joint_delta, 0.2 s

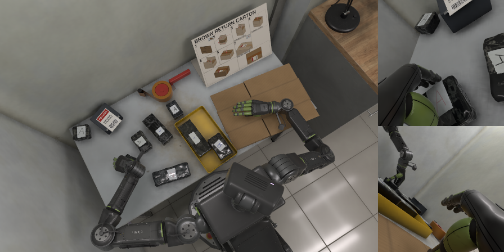R joints -19 50 15 103 144 -63 -100, 372 -274 72, 45 70 -55, 13 56 82, 96, tips 15 -14 120, 21 106 124, 4 106 125, -13 107 122, -28 104 102. L joints 100 68 -116 120 46 -75 97, 455 341 37, -1 0 -100, -83 -56 1, 96, tips 15 11 123, 20 -101 126, 4 -105 125, -12 -105 122, -28 -102 104. Torso joints 297. Base. Camera 52 121 1482, 27 -9 -96, -51 -86 -6

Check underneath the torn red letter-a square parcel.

R502497497495499497496500t501498499 L472493497491474514519500t500500500i500497499m500500500r500500500l500498500 T503 B500500500
